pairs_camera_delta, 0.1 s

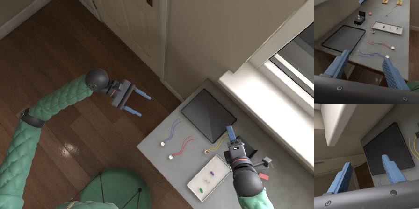R 288 119 820, 1 -64 76, 40 71 59, 61. L -58 5 867, 82 48 31, -50 86 1, 68. Camera 1018, -2 -21 -98

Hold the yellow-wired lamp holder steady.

R: position x=-4 y=+25 z=+16 rotation rx=-5.0 ry=-12.3 rz=+7.3 grip=-14 | L: position x=+46 y=+28 z=+6 rotation rx=+0.0 ry=-2.0 rz=+3.0 grip=-11
